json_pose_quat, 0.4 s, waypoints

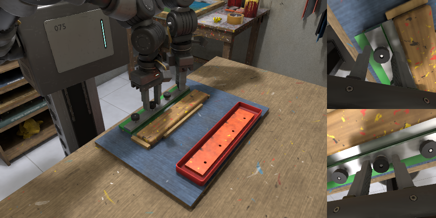R 404 58 63, 0 0 -100, 4 -100 0, 35. L 380 206 63, 0 0 -100, 88 -47 0, 35. Camera 904 -339 507, -60 54 -59, 67 74 -2
{"right": {"position": [0.404, 0.058, 0.063], "rotation": [0.002, 1.000, 0.021, -0.002], "gripper": 0.035}, "left": {"position": [0.380, 0.206, 0.063], "rotation": [0.001, 0.856, 0.516, 0.001], "gripper": 0.035}}

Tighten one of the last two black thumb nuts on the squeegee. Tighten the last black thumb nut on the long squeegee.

{"right": {"position": [0.404, 0.059, 0.064], "rotation": [-0.002, 0.874, 0.486, 0.000]}, "left": {"position": [0.380, 0.207, 0.063], "rotation": [-0.002, 0.516, 0.857, -0.002]}}
